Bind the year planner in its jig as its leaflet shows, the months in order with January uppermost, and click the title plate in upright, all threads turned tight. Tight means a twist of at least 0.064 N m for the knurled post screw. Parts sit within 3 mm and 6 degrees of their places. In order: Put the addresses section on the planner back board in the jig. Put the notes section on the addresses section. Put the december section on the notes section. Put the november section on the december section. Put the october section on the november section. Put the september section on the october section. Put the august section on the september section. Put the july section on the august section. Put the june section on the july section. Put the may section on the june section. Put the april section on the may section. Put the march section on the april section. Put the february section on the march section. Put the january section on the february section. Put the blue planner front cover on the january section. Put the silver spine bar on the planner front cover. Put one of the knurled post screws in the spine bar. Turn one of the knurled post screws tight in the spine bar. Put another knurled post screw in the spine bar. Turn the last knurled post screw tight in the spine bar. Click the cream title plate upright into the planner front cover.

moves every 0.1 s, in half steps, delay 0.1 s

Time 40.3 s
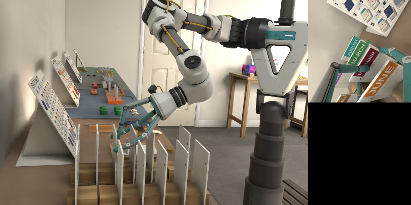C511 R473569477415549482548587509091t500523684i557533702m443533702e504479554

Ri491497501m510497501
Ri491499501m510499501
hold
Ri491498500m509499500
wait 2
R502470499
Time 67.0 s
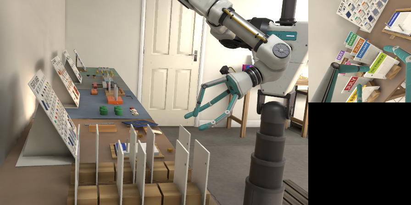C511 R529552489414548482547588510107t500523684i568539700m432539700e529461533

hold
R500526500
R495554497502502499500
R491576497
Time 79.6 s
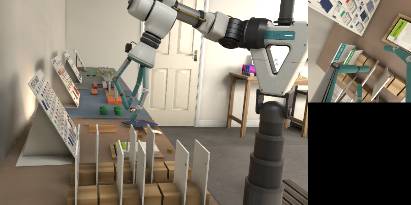C511 R476553489457590492588544519107t500523684i568539700m432539700e494463583

R539500367488500550500
R540500366488500550500
R540502366488498550500
R540504366487498548500
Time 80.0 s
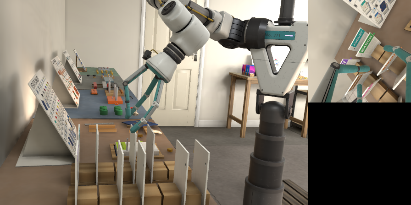C511 R480552466434574487573567516107t500523684i568539700m432539700e506461557

R539506369487498548500
R537506376489498547500
R529504411492500534500
R519500452
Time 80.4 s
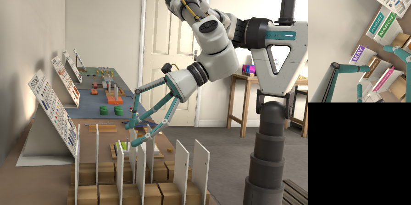C511 R485552444417554483552584512107t500523684i568539700m432539700e524469535

hold
hold
hold
hold
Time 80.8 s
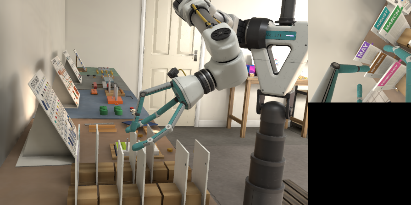C511 R486552440415549482548587510107t500523684i568539700m432539700e530472529

hold
R498526501
R494554500499500502500
R491576499
R489578497
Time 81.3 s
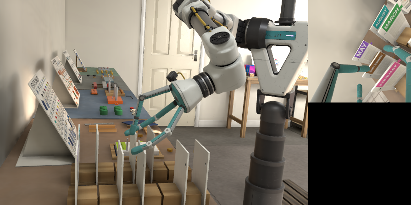C511 R485556440415549482548587510107t500523684i568539700m432539700e530475529

R484564496e494566495
R476546497e488560502
R479526498e487540506
Re491524505
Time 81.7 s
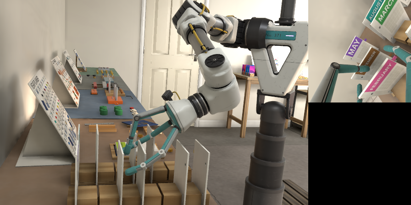C511 R482567440414548482547588510107t500523684i568539700m432539700e530485527

hold
hold
hold
Ri493496501m506496501
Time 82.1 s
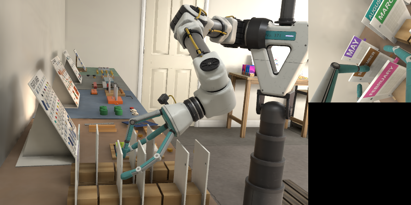C511 R480569439414548482547588510107t500523684i568539700m432539700e528487528

Ri490494502m511494502
Ri490494502m511494502
Ri490494501m511494501
Ri489494501m511494501
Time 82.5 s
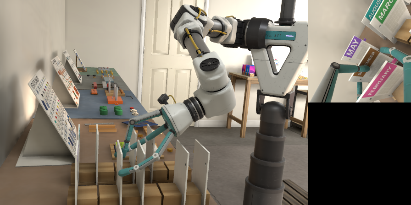C511 R480569439414548482547588510092t500523684i558534702m442533702e528487528

Ri489494501m511494501
Ri490496501
hold
Rm510498500
Rm509499500
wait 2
R502468501
R504436501
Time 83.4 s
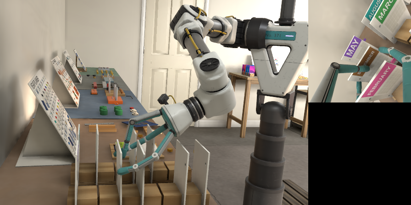C511 R480569439414548482547588510089t500523684i557531702m444531702e528487528

R502394501
R504366501
R504348501
R503342503
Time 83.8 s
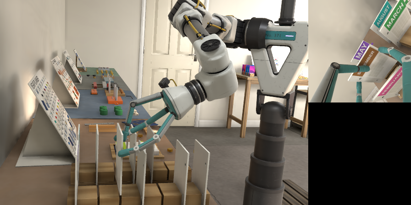C511 R480555439414548482547588510089t500523684i557530702m444531702e526478530

R502346514503500495500e486414538
R497360532503500489500e474416552
R490402564505500475500e448432575
R481450596508500464500e423454597
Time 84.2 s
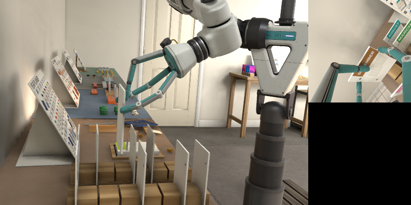C511 R480531441415550482549586511089t500523684i557530702m444531702e524463537

R475488615509500455500e411476611
R473508623511500453500
R476514625510500451500
R476516625512502450500
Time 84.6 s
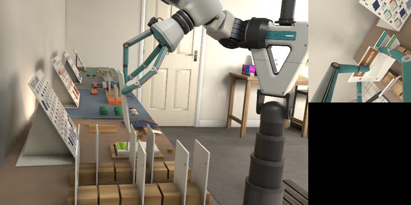C511 R477527458429569485567573514088t500523684i557530702m444531702e510457555

R477518624512502450500
R477520624512500450500
R477522624510500451500
R477522624510500451500
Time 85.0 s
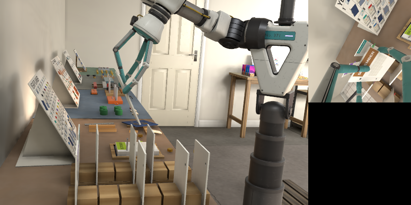C511 R474531479451586490585550518088t500523684i557530702m444531702e498460575

R477526622510500451500
R478530620512500450500
R482542612512500450500
R484554603512500450500
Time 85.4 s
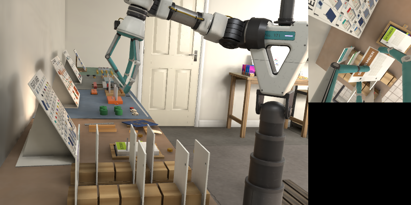C511 R472537500477597495595524520088t500523684i557530702m444531702e491467593

R488570590511500453500e485550546
R491584580511502453500
R494598569511502453500
R496608562510502451500
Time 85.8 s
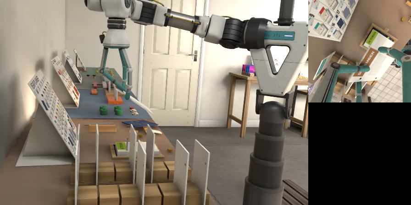C511 R471548517505600501598495521088t500523684i557530702m444531702e488475603

R497616557510500451500
R501618556510500451500
R503618558511500453500
R504616553509500455500
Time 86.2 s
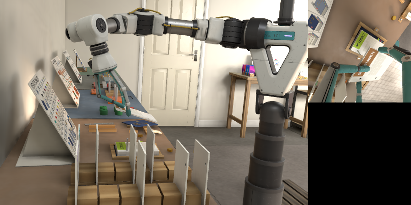C511 R472567527533594507592466519088t500523684i557530702m444531702e487487602

R504602541507500469500
R504582526503500482500
R504550511
R504524505
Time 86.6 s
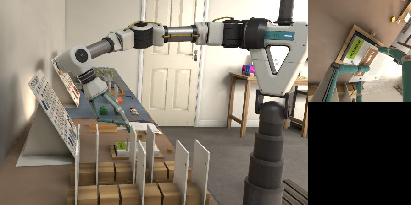C511 R473584534552585511583447517088t500523684i557530702m444530702e487499597

R504506501500500500500
hold
hold
hold
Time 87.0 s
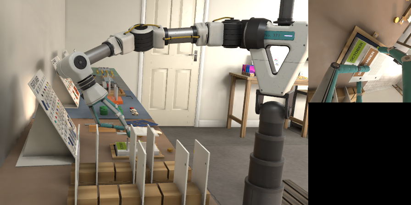C511 R473588535553584511582446517088t500523684i557530702m444530702e487501596

R507504502501500502500
R509512501
R509516503502502501500
R507514502
R507508502
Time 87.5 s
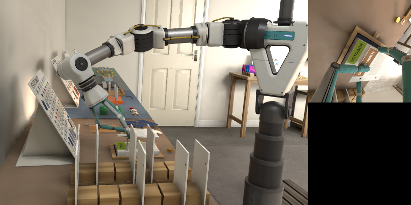C511 R474590535552585511583447517088t500523684i557530702m444530702e487502596

R505504503500500500500
hold
R501498502
hold
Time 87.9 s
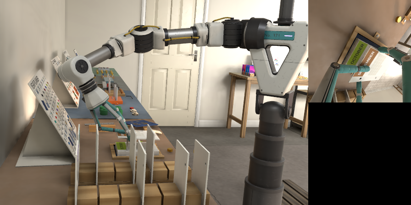C511 R474591535552584511583446516088t500523684i557530702m444530702e488502596

R502498499
R504498499
R504498499
hold
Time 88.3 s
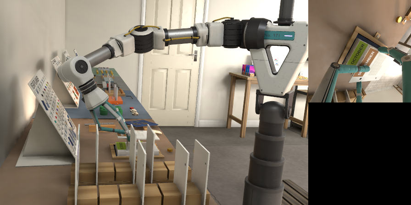C511 R474591535552584511583446516089t500523684i557530702m444531702e488502596

R506498500
hold
R505498503
R503500503
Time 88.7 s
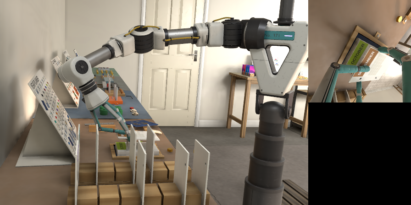C511 R474592535552584511583446516089t500523684i557529702m444530702e488503596

R503502503
hold
hold
hold
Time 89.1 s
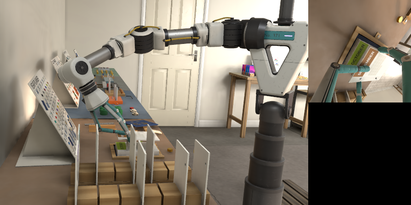C511 R474592535552584511583446516088t500523684i557529702m444530702e488503596

hold
R504504501
R504510501
R504516501
R504518501
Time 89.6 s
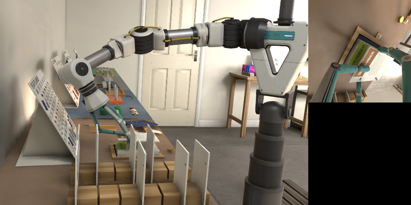C511 R474594535552584511583446516088t500523684i557529702m444530702e488503596

R504520501
R504520501
R502518501
R502518501
